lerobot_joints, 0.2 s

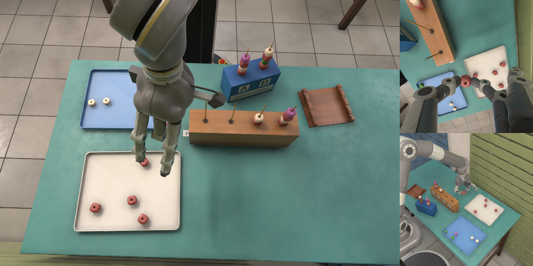R joints -29 29 -23 107 1 51 -3, 593 92 1023, 6 0 -100, 98 -20 6, 18, tips 0 -23 176, 30 102 174, 0 18 178, -30 94 176. Torso joints 828. Base. Camera 797 184 1512, -36 -5 -93, -17 98 1
{"j1.pos": -28.9, "j2.pos": 28.7, "j3.pos": -23.0, "j4.pos": 106.5, "j5.pos": 0.9, "j6.pos": 51.3, "j7.pos": -3.1, "grip.pos": 12, "thumb_x.pos": 0.0, "thumb_y.pos": -23.4, "thumb_z.pos": 175.6, "index_x.pos": 30.3, "index_y.pos": 101.6, "index_z.pos": 174.2, "middle_x.pos": 0.0, "middle_y.pos": 18.0, "middle_z.pos": 177.8, "ring_x.pos": -30.3, "ring_y.pos": 94.2, "ring_z.pos": 175.9, "t1.pos": 827.5, "forward.pos": 0.0, "left.pos": 0.0, "turn_left.pos": 0.0}

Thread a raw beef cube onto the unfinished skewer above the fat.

{"j1.pos": -33.4, "j2.pos": 25.7, "j3.pos": -22.1, "j4.pos": 107.1, "j5.pos": -2.5, "j6.pos": 54.0, "j7.pos": -1.8, "grip.pos": 2, "thumb_x.pos": 0.0, "thumb_y.pos": -16.2, "thumb_z.pos": 173.5, "index_x.pos": 30.3, "index_y.pos": 108.1, "index_z.pos": 169.8, "middle_x.pos": 0.0, "middle_y.pos": 7.5, "middle_z.pos": 173.8, "ring_x.pos": -30.3, "ring_y.pos": 94.0, "ring_z.pos": 175.8, "t1.pos": 827.5, "forward.pos": 0.1, "left.pos": 0.1, "turn_left.pos": 0.0}
